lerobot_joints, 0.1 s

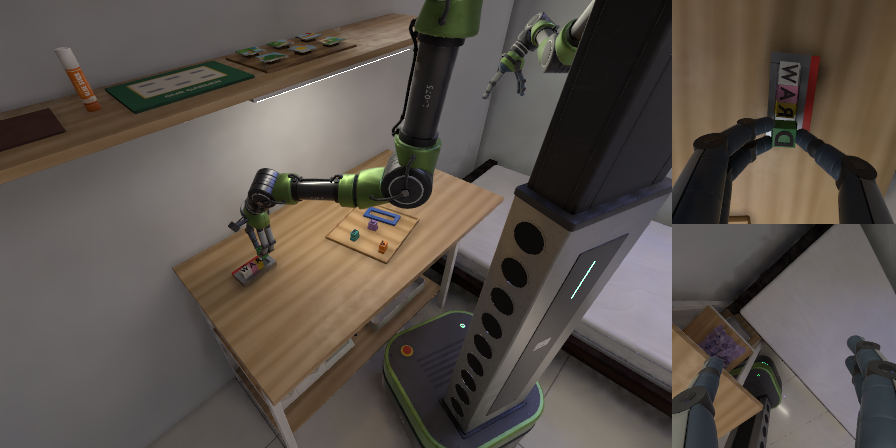R joints 37 39 57 39 -107 75, 598 -519 250, 4 -2 -100, -24 -97 1, 126, tips 0 -75 146, 12 74 147, -12 74 147. L joints 52 -2 87 17 -49 141, 351 559 76, -8 10 -99, 92 39 -4, 20, tips 0 19 145, 12 -18 146, -12 -18 147. Torso joints 761. Base. Camera -402 592 757, 72 -26 -65, -39 -92 -6
{"right_j1.pos": 36.5, "right_j2.pos": 38.9, "right_j3.pos": 57.2, "right_j4.pos": 39.1, "right_j5.pos": -107.0, "right_j6.pos": 74.8, "right_grip.pos": 100, "right_thumb_x.pos": 0.0, "right_thumb_y.pos": -74.9, "right_thumb_z.pos": 145.6, "right_index_x.pos": 11.5, "right_index_y.pos": 73.6, "right_index_z.pos": 146.7, "right_middle_x.pos": -11.5, "right_middle_y.pos": 73.6, "right_middle_z.pos": 146.7, "left_j1.pos": 52.4, "left_j2.pos": -1.7, "left_j3.pos": 86.7, "left_j4.pos": 16.5, "left_j5.pos": -49.5, "left_j6.pos": 141.4, "left_grip.pos": 16, "left_thumb_x.pos": 0.0, "left_thumb_y.pos": 19.2, "left_thumb_z.pos": 145.4, "left_index_x.pos": 11.5, "left_index_y.pos": -18.1, "left_index_z.pos": 146.1, "left_middle_x.pos": -11.5, "left_middle_y.pos": -17.6, "left_middle_z.pos": 146.9, "t1.pos": 761.4, "forward.pos": 0.0, "left.pos": 0.0, "turn_left.pos": 0.0}

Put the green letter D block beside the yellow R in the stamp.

{"right_j1.pos": 36.5, "right_j2.pos": 38.9, "right_j3.pos": 57.2, "right_j4.pos": 39.1, "right_j5.pos": -107.0, "right_j6.pos": 74.8, "right_grip.pos": 100, "right_thumb_x.pos": 0.0, "right_thumb_y.pos": -74.8, "right_thumb_z.pos": 145.6, "right_index_x.pos": 11.5, "right_index_y.pos": 73.6, "right_index_z.pos": 146.8, "right_middle_x.pos": -11.5, "right_middle_y.pos": 73.6, "right_middle_z.pos": 146.8, "left_j1.pos": 52.8, "left_j2.pos": -1.9, "left_j3.pos": 86.4, "left_j4.pos": 18.3, "left_j5.pos": -49.1, "left_j6.pos": 139.3, "left_grip.pos": 4, "left_thumb_x.pos": 0.0, "left_thumb_y.pos": 13.9, "left_thumb_z.pos": 144.0, "left_index_x.pos": 11.5, "left_index_y.pos": -14.3, "left_index_z.pos": 144.8, "left_middle_x.pos": -11.5, "left_middle_y.pos": -13.6, "left_middle_z.pos": 145.4, "t1.pos": 761.4, "forward.pos": -0.2, "left.pos": 0.2, "turn_left.pos": 0.0}
